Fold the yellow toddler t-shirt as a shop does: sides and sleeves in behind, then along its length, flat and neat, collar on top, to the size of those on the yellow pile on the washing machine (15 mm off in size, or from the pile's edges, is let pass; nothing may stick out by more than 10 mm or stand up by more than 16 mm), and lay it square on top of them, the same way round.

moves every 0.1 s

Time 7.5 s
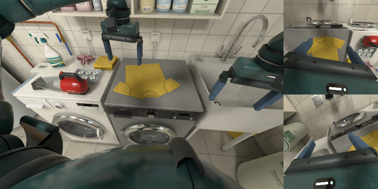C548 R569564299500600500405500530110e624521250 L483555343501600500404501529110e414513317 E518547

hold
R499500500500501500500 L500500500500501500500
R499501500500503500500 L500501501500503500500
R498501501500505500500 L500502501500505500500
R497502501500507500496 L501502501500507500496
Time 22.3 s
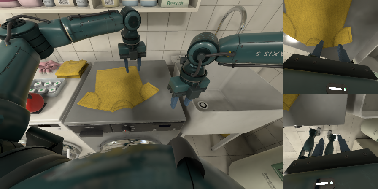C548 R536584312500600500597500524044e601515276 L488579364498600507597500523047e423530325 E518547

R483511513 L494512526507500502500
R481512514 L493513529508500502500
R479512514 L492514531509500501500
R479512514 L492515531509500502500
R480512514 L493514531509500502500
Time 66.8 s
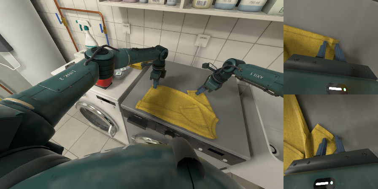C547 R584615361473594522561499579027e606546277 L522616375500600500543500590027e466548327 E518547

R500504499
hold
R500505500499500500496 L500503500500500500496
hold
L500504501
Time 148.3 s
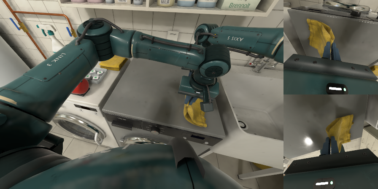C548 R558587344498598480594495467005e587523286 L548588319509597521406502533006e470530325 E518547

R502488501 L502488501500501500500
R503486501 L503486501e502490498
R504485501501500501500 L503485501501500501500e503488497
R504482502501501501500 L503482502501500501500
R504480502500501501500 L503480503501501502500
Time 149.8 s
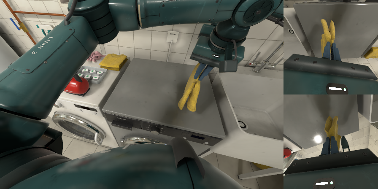C548 R563560349486598486590506456004e587514284 L550561326503597525411491544006e475516320 E518547

R503487507503510505500 L496486511503509505500
R503488507504510505500 L495487512503509505500
R502489507504510505500 L494489514504510505500e498490497
R502490508504510505500 L494491514504511505500
R503492508504510505500 L495492514504510505500
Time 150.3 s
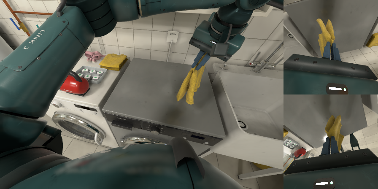C548 R565553353474597497578519440004e589513282 L547554333499595531423479560006e474511319 E518547

R503494507504510505500 L495494514505510505500
R502497507504510505500 L496497513505510505500
R502498508505510504500 L496499514505510504500
R501500508505509504500 L496499514504509504500
R502500508505509504500 L496500515505509504500
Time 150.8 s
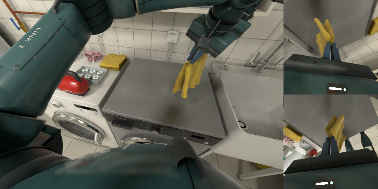C548 R566551357467594510564530429004e595513279 L545552340497592539437468570006e472510319 E518547

R502500508505509504500 L496500515505509504500
R502500509505509504500 L496500516505509504500
R501500509505509504500 L497500516505509504500
R501501509506509504500 L497500516506509504500
R501500509506510504500 L496500517506509503500
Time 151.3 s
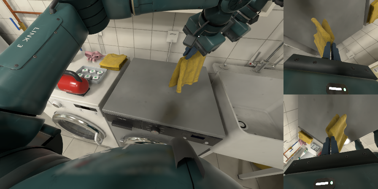C548 R566551361463590522551539423004e600514276 L543552348497588547450458576006e470510320 E518547

R501500509506510503500 L496499517506510503500
R500500510506509503500e507497493 L497500517506510503500
R500500510506509503500 L498500517506509503500
R501499509506509503500 L497500518506509502500
R501500509507509502500 L497500518507509502500
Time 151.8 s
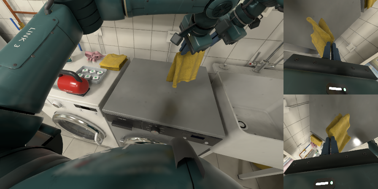C548 R567551367463584540533551421004e604513273 L541552358502582557467446578006e465511321 E518547

R500500510507509502500 L498500518507509502500
R500500510507509502500 L499500517506509502500e492498501
R501500509507509502500 L499500517506509502500
R501500509507508502500 L498499517507509502500
R500499509507508502500 L499500517507508501500
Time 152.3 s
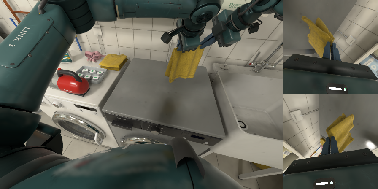C548 R567551372468577555518562424004e606513270 L540552367509575566482436575006e461511323 E518547

R500500510506508501500 L499500517507508501500
R501500510507508501500 L500500517507508501500
R501500510507508501500 L500499517507508501500
R501499510507508501500 L500500518507508501500
R500499510507508500500 L501500518507508500500
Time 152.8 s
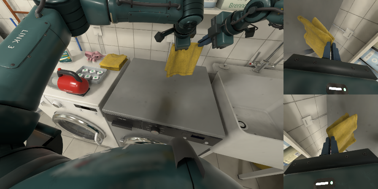C548 R567551377476569569506571430004e606511270 L540552376518566573494427568006e456513324 E518547

R500500510507507500500 L501500517507508500500
R500500510507507500500 L501500517507507500500
R501500510507507500500 L501500517507507500490
R501500510507507499500 L501500516507507499500
R501500509506506499500 L500500515506506499500
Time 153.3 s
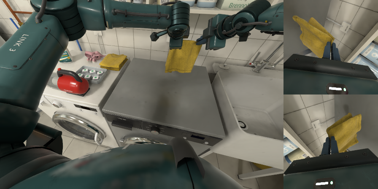C548 R568551383486560579497580440004e602506271 L541552386528556578502419558005e452516325 E518547

R500499508505506500500 L501500513506506500500
R500500507505505500500e494499504 L502499512505505500500e496501500
R500499507505504499500e497503504 L501499510504504499500
R500500506504503499500e499505504 L501499509504504499500
R500500505503503500500e500506504 L501500508503503499500
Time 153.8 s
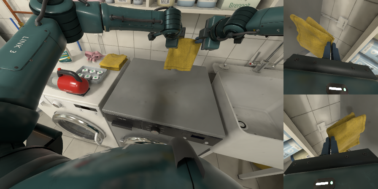C548 R568551386494553585494585447004e599506273 L541552392536549579506414551005e450518326 E518547

R500500504502503500500e501507503 L501500506503502500500
R501500503502502500500e502506502 L501500504502502500500
Re502504501
L500500501
hold
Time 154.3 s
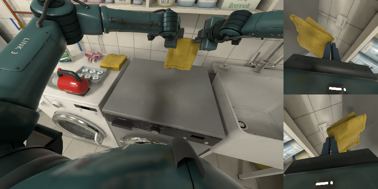C548 R568551388496550586492586449004e600509274 L542552394538547580507413548005e450519326 E518547

hold
hold
hold
hold
hold
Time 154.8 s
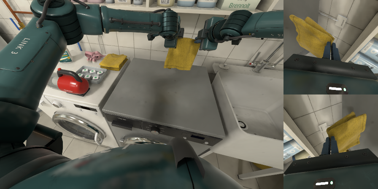C548 R568551388496550586492586449004e600508274 L542552394538547580507413549005e450519326 E518547

hold
hold
hold
hold
hold
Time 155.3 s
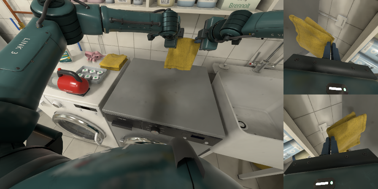C548 R568551388496550586492586449004e600508274 L542552394538547580507413549005e450519326 E518547

B500501500
B500503500
B499506500
B498509500
B498511500
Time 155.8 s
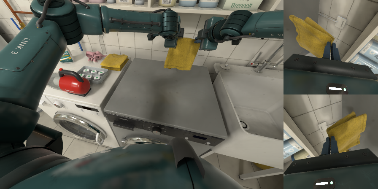C548 R568551388496550586492586449004e600508274 L542552394538547580507413548005e450519326 E518547

B498514499
B498517499
B497519499
B496521500
B496524500
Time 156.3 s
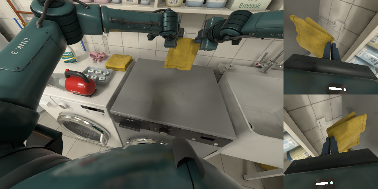C548 R568551388496550586492586449004e601508274 L542552394538547580507413548005e451519326 E518547

B496526499
B496528499
B495530499
B495532499
B495534499
